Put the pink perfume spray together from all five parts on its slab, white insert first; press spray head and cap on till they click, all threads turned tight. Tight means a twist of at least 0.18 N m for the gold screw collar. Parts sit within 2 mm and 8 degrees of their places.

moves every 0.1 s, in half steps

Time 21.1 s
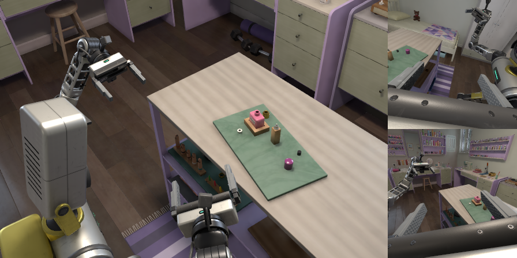C544 R494666379491509599596475511110e504731311 L440679477561530427424499435110e367723505

hold
R500496500 L500496500
R500488500e500488500 L500488500e500488500
R500476500e500476500 L500476500e498474499
R500464500e500466500 L500464500e498464499
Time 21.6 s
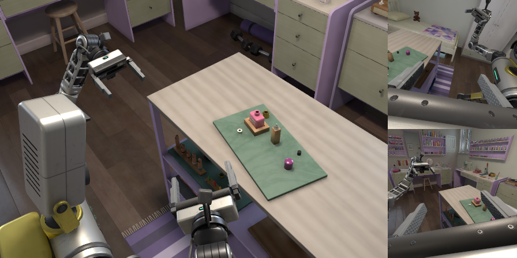C544 R494662379491509599596475511110e504729311 L440675477561530427424499435110e368720505

R500456500e500456500 L500456500e504458500
R500448500e502448501 L500448500e508452502
R500452500e502452501 L500450500e506454501
R500458500e500458500 L500458500e504460500
R500460500e500460500 L500460500e500460500
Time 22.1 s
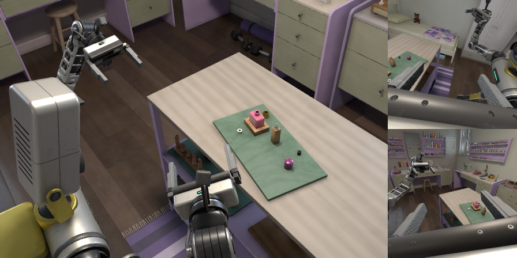C544 R494649379491509599596475511110e504716312 L440662477561530427424498435110e369708505

R500458500e500458500 L500460500e500458500
R500460500e500462500 L500462500e498460499
R500460500e500460500 L500460500e498460499
R500460500e500460500 L500458500e500458500
R500458500e500458500 L500458500e500460500
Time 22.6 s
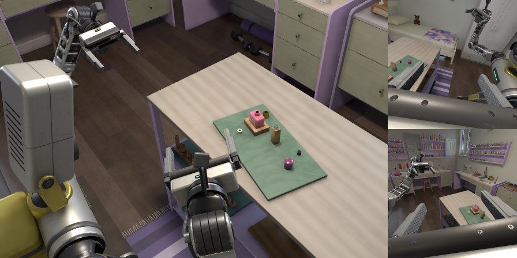C544 R494638379491509599596475511110e504705312 L440651477561530427424499435110e369697505

R500460500e500460500 L500460500e498460499
R500462500e500462500 L500462500e498460499
R500464500e498464499 L500464500e498462499
R500458500e500458500 L500458500e500458500
R500456500e500458500 L500458500e500456500
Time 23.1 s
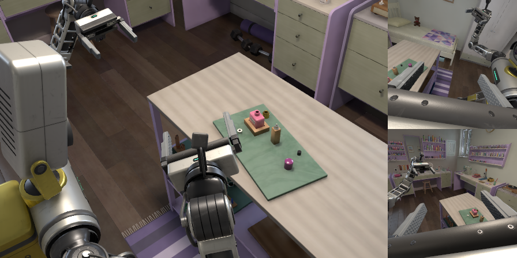C544 R494627379491509599596475511110e504694312 L440640477561530427424499435110e369686505

R500462500e498462499 L500460500e496458500
R500470500e497470496 L500470500e487462498
R500480500e498480499 L500480500e490476498
hold
hold
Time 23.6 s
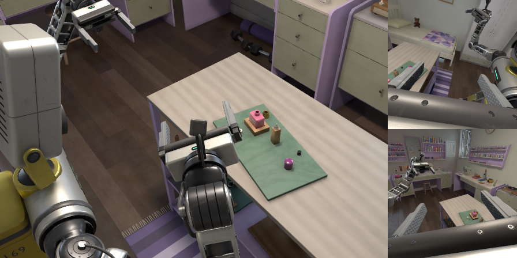C544 R494621379491509599596475511110e504687311 L440635477561530427424499435110e367678505

L500500500
hold
hold
B501500499
B508500490
B520500475
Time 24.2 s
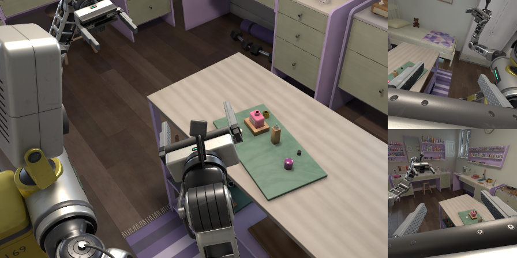C544 R496621378493509599596475509110e504687311 L443634477560530426422499437110e370678505

R504502500 L506500501 B533499459
B543498446
B550497436
R502500496 L503500499 B554496431
B554496432
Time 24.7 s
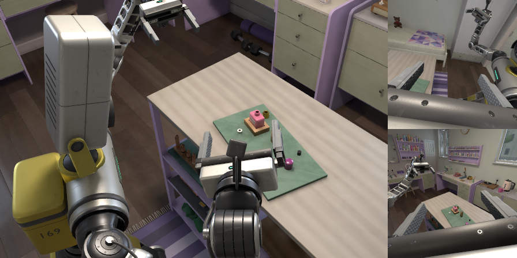C544 R515621367513509599596475490110e509687299 L482635475544530415412499453110e418678518

B550497437
B542498446
B532499458
R496498503 B520499474
B507500490
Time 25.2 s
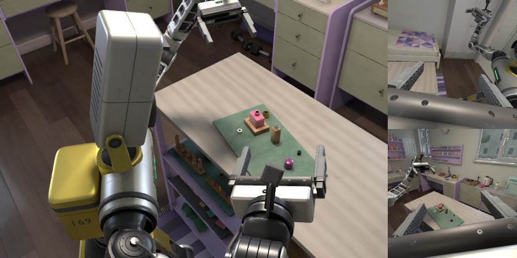C544 R531621354531509595593475472110e512687289 L519635466527530409404498471110e463678520

L493498501
hold
L499500502
hold
hold
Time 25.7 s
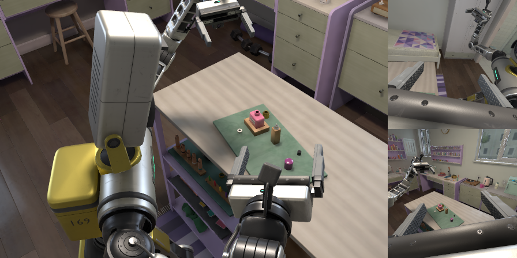C544 R530621354530509595593475473110e512687289 L518635466528530409405499470110e462678520

hold
hold
L504508500503498504500
L512524499506492512500
L522544499510484525500
L531566499514474535500e490502502
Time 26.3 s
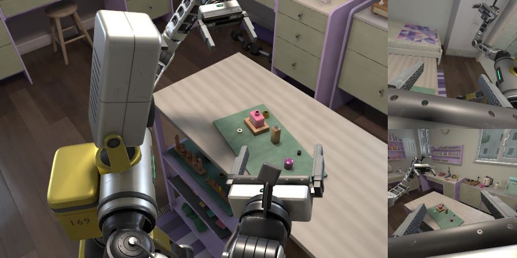C544 R530621354530509595593475473110e512687289 L520640466530536412407491464110e461678520

L539588503520466542500e488504503
L540608510523456550500e490504502
L537620520525448554500
L530630530528442553500
L521634539531436552500
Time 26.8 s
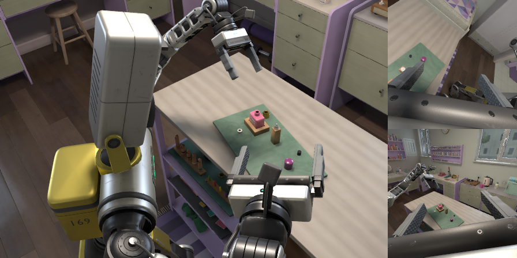C544 R530621354530509595593475473110e512687289 L530669470539569438442466426110e457679521

L514630546531432548500
L505624551530430539500
L494614555530430530500
L486598553529434523500
L481584549528440515500
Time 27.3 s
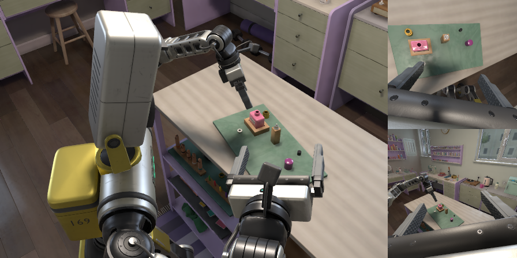C544 R530621354530509595593475473110e512687289 L530701483535592485510481402110e452679522

L481570544525446507500
L482554538521454503500
L484540530516464499500
L485528522512474497500
L489518515510482498500
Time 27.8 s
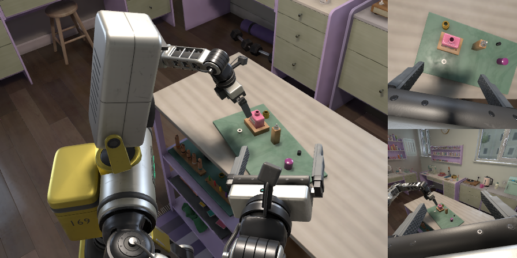C544 R530621354530509595593475473110e512687289 L526715493533593516547498412110e448679522

L494508508
L499504502
L500502500500500500500
hold
hold
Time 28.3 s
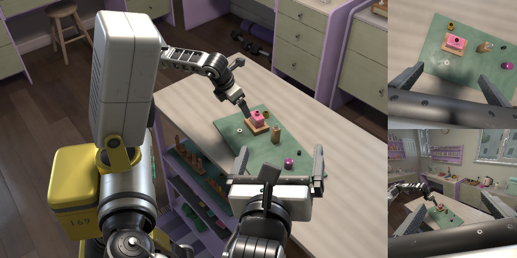C544 R530621354530509595593475473110e512687289 L525717494532593519551500414110e448679522

L501508503499500502492
L502522505499500502468
L503542508498500504500
L504560511498500504471
L505574513496500505500
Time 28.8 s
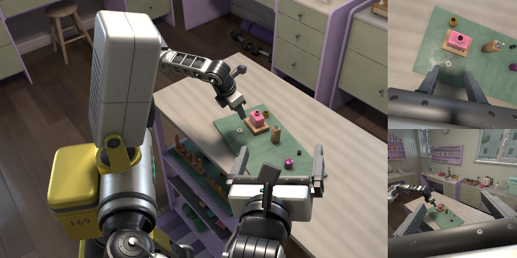C544 R530621354530509595593475473110e512687289 L526727496530594518551500414049e447680522

L505580513496500505483
L503578512497500505500
L502568510
L502550505499500502500e504504500
L502530501
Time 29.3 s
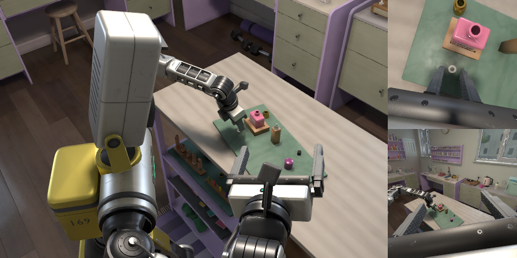C544 R530621354530509595593475473110e512687289 L526745498526595516551500414032e448683522

L502512501
hold
hold
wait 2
L502508501500500500497
L504516502500500500495
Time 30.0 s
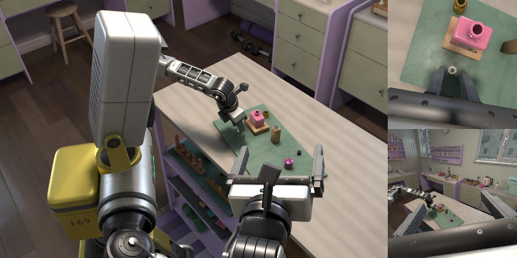C544 R530621354530509595593475473110e512687289 L527746498527595516551500414029e448683522

L503522499
L500520500
L500512500
hold
hold
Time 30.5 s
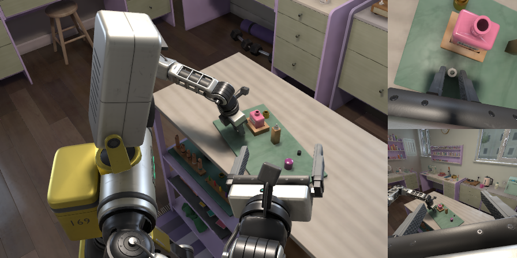C544 R530621354530509595593475473110e512687289 L527750498527595516551500414027e449685521

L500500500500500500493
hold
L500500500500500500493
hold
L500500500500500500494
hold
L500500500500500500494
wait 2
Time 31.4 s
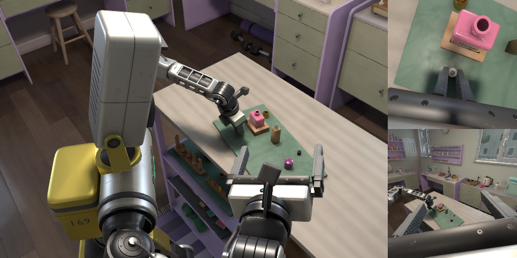C544 R530621354530509595593475473110e512687289 L527750498526595516551500414016e449685521

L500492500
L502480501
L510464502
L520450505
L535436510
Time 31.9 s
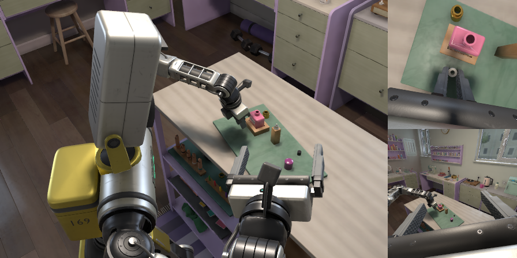C544 R530621354530509595593475473110e512687289 L530741499526595516551500414017e450684521

L546430511
L544438510
L538450509
L528466507
L516480503
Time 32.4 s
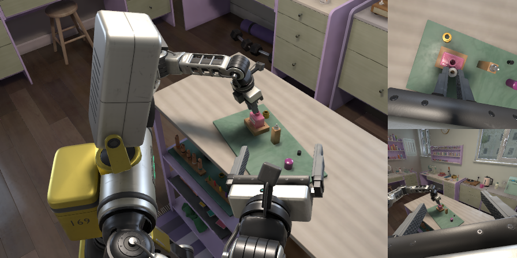C544 R530621354530509595593475473110e512687289 L540728502526595515551500414016e459685520

L507492503
hold
L500500500
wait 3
L504502502
L508506506
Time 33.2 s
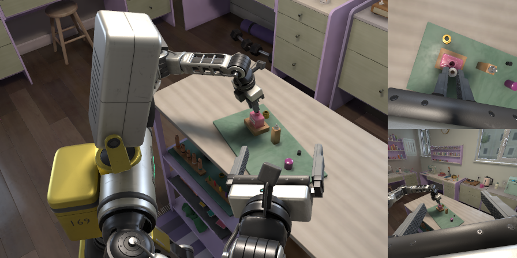C544 R530621354530509595593475473110e512687289 L540727502526595516551500414016e460686520

L513510510
L513512510
L510512507
L505510504
L502506501
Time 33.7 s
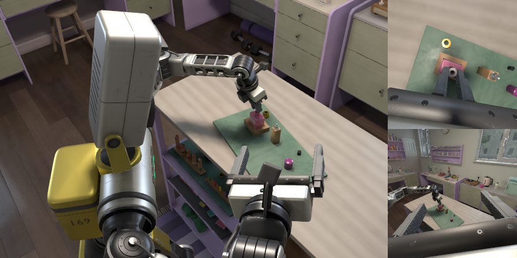C544 R530621354530509595593475473110e512687289 L543730504526595516551500414016e461687519

hold
hold
L498504499
L498506499501500498500
L497510501
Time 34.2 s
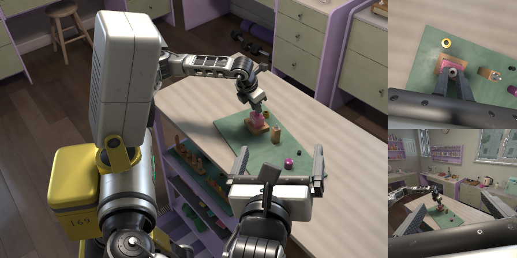C544 R530621354530509595593475473110e512687289 L543731504527595516551500414016e461687519

L497512501
L500516500
L500520500499500502500
hold
hold
hold
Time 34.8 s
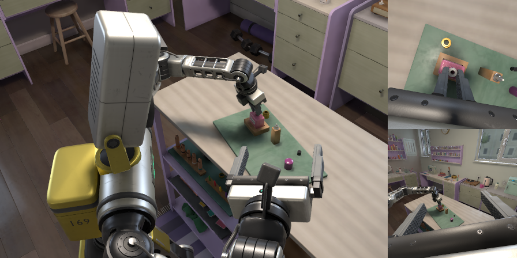C544 R530621354530509595593475473110e512687289 L543733504528595516551500414016e460687519

L498508499498500504510
L500502500498500504509
L500498500496500509500
L502490501491500514500
L502490501486500524500
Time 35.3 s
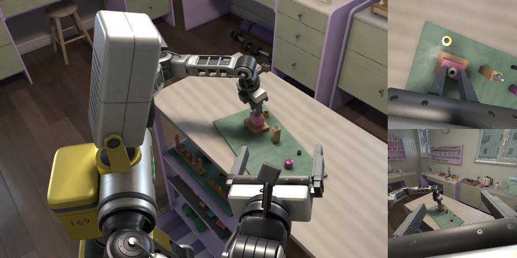C544 R530621354530509595593475473110e512687289 L543732504519597511551500414025e463688518

L502490501482500534500
L503490499484500530500
L501492498488500521493
L498496499495500511500
hold
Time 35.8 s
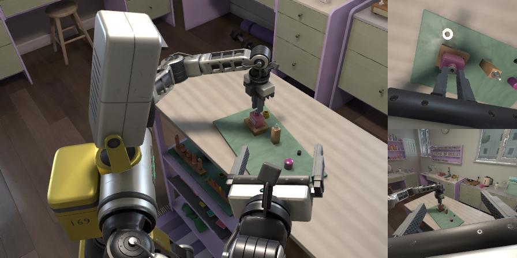C544 R530621354530509595593475473110e512687289 L543730504500600500551500414018e473689515

L499500502500500500493
hold
L502500501
hold
L500508500
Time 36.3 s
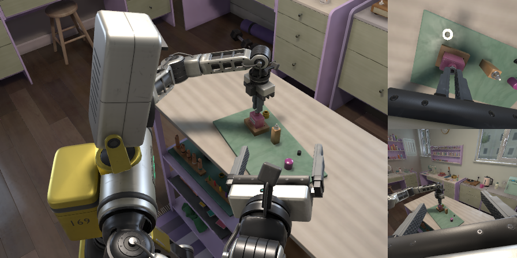C544 R530621354530509595593475473110e512687289 L543730504500600500551500414011e473689514

L500516500
L500524500500500500503
L500528500499500502500
L499536502498500504497
L497546501
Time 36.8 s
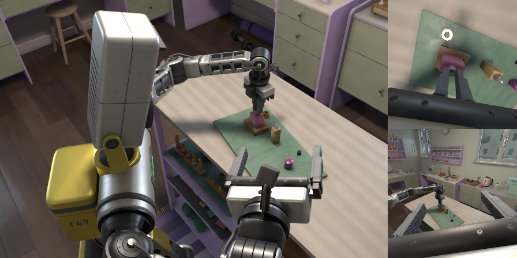C544 R529621354530509595593475473110e512687289 L543732504501600500551499414014e473690514

hold
L497548501
L497548501499500506506
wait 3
L497550501
L497554501
hold
hold
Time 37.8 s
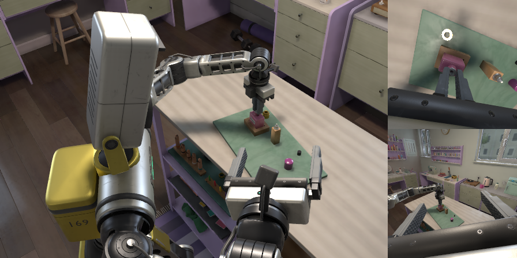C544 R529621353530509595593475473110e512687289 L543732504501600500551500414014e473690514

hold
L497528501498500504500
L497504501499500502500
L501492498500502500500
L504482491501506498510
L515472472503518495505
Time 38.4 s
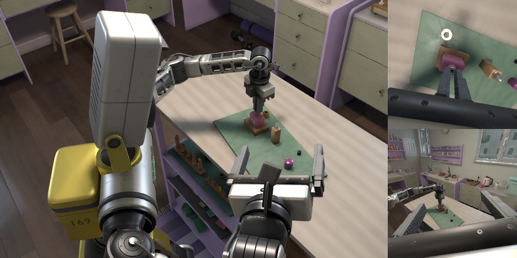C544 R530621354530509595593475473110e512687289 L544730503501600500549500413015e473689514

L530472455505532489505
L540476439504544486500
L544478430505550485504
L540486435503546484500
L534496447502538487500
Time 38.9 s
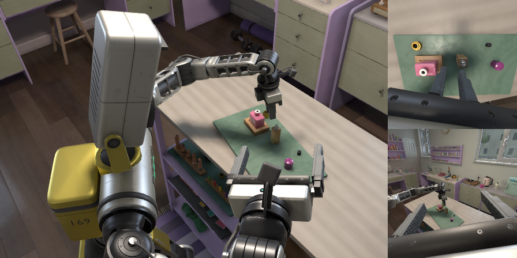C544 R530621354530509595593475473110e512687289 L554724488513599502513500401024e481689510

L521508470500524491500
L509514486500512496500
L502512496
hold
hold
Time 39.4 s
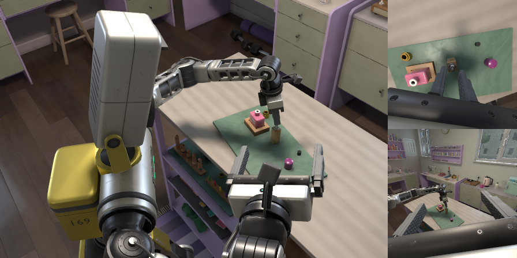C544 R530621354530509595593475473110e512687289 L557726484517598500501500400024e482690509

hold
hold
hold
L497502501
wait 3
L502508501
L503518499500502500497
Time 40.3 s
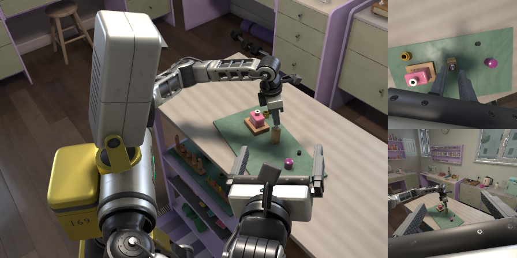C544 R530621354530509595593475473110e512687289 L556727484517598500501500400024e482690510

L503526499
L503530499
L503526499
L501520498
hold
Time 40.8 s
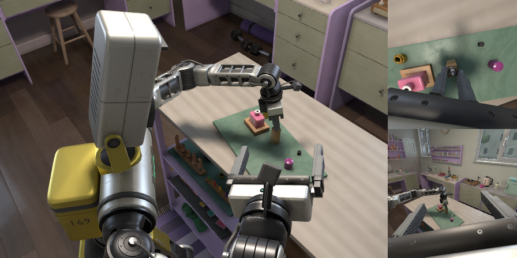C544 R530621354530509595593475473110e512687289 L557733484517599500500500400021e481693509

L500502500498500499500
hold
L500500500500500500493
hold
L500500500500500500494
